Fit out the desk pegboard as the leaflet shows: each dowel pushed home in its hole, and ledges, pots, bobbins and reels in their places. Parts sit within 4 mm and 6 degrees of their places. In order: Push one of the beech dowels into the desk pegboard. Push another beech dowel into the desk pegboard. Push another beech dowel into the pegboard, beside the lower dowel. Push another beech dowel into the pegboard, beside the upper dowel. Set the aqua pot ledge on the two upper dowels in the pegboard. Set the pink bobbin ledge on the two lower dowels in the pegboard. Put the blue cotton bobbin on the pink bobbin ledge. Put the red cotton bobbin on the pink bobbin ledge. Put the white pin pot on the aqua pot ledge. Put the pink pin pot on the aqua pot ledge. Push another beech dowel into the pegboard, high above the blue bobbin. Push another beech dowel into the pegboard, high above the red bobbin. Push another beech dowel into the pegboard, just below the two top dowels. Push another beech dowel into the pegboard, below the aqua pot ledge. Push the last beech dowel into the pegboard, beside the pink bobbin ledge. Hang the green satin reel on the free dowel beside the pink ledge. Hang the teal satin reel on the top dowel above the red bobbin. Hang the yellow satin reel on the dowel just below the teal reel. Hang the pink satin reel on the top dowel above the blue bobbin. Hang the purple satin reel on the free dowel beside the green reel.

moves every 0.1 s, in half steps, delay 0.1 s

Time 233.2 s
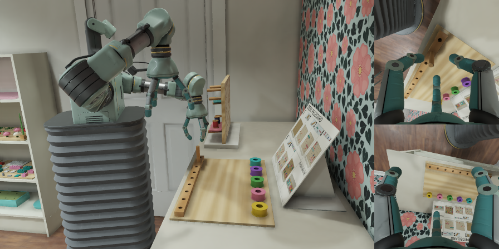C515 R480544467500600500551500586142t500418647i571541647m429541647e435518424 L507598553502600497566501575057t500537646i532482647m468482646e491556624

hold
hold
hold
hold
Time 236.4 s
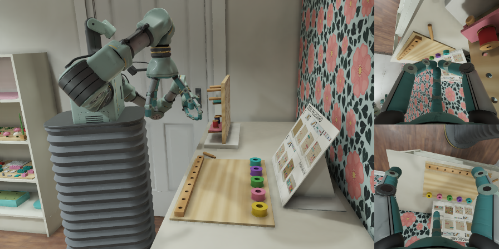C515 R480544467500600500551500586142t500418647i571541647m429541647e434518424 L509588608539567437560533573003t500511644i507496644m492496644e447592678

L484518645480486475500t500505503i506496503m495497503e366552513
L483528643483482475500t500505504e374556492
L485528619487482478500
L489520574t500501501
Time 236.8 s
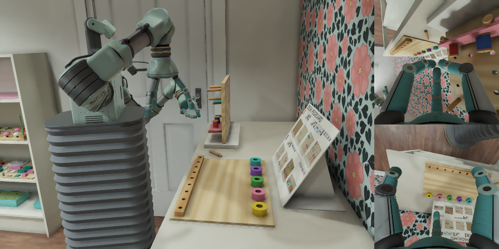C515 R480544467500600500551500586142t500418647i571541647m429541647e435518424 L508590629551555433559534573007t500513646i509495645m490495645e424601682

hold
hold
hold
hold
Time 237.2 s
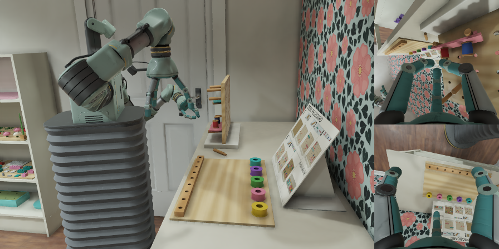C515 R480544467500600500551500586142t500418647i571541647m429541647e435518424 L507593638558549435557533575011t500514647i512493646m488494646e416605680

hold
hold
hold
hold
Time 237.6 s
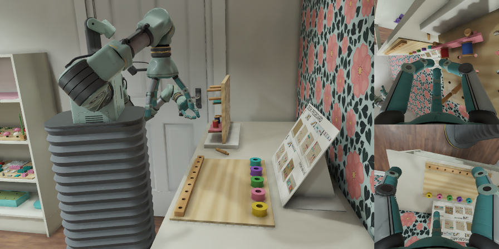C515 R480544467500600500551500586142t500418647i571541647m429541647e435518424 L507593638558549435557533575011t500514647i512493646m488494646e416605680

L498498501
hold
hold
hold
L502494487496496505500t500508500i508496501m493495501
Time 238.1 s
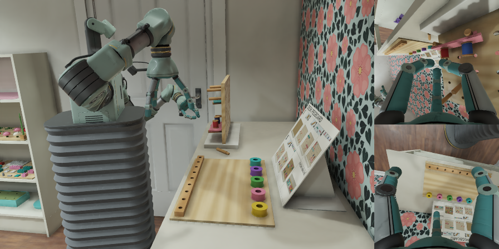C515 R480544467500600500551500586142t500418647i571541647m429541647e435518424 L507593638558549435557533575011t500514647i512493646m488494646e416604680

L507490470490490511500t500516500i514492501m486491501
L516488446486482520500i513493500m488492500
L527492428488476526500e555498486
L532498418494472529500e571494483
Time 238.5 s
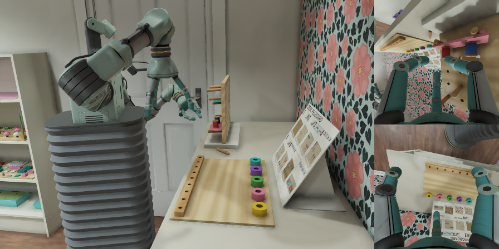C515 R480544467500600500551500586142t500418647i571541647m429541647e435518424 L509592633558550436550541577039t500528647i524486647m476486647e418604680

L534500417501468529500e586486481
L533502419509464530500m499500500e598476481
L533502424513462529500e609468479
L532502425514462531500e619460468
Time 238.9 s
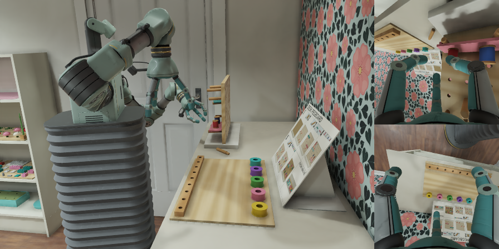C515 R480544467500600500551500586142t500418647i571541647m429541647e435518424 L514593621559559445531546583043t500530647i526485646m474485647e431602677

L532502425514462531500e625454460
L531500428513462529500e624448451
L531500428511460531500e623444445
L530500433511460531500e617438441
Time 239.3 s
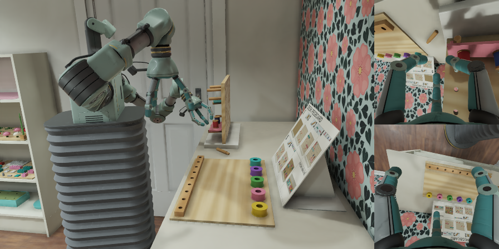C515 R480544467500600500551500586142t500418647i571541647m429541647e435518424 L520594608557575465501541591043t500530647i526485646m474485647e450596671

L529500436509460530500
L526502442507460531500
L524504446505460532500
L522506452503460533500
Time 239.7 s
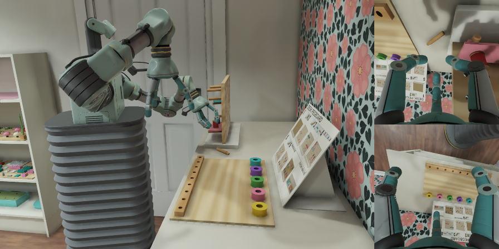C515 R480544467500600500551500586142t500418647i571541647m429541647e435518424 L525595597549585481474534590043t500530647i526485646m474485647e468585661

L521510457502460531500
L519514463502460531500
L517520471502460531500
L517524478501460529500e535466449
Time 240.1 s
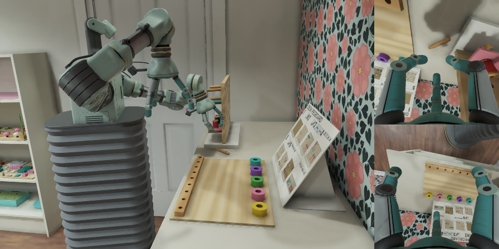C515 R480544467500600500551500586142t500418647i571541647m429541647e435518424 L528598590535593493449525582043t500530647i526485646m474485647e479574653

L516530484501458529500e528476450
L514536489500458528500
L516542495502458527500
L514546501504458526500
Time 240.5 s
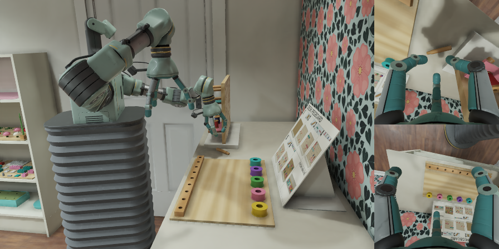C515 R480544467500600500551500586142t500418647i571541647m429541647e435518424 L531604587520598501428514568043t500530647i526485646m474485647e484569645

L514548503506460525500
L511546507503464521500
L509538507503472517500
L504524507502482511500
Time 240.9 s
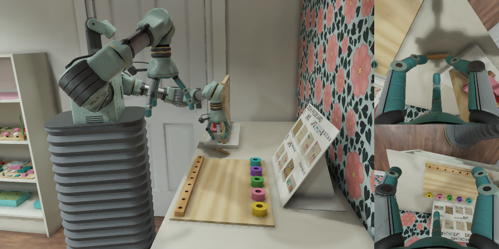C515 R480544467500600500551500586142t500418647i571541647m429541647e435518424 L533611588506600506415502553043t500530647i526485646m474485647e486567639

hold
hold
hold
hold
hold
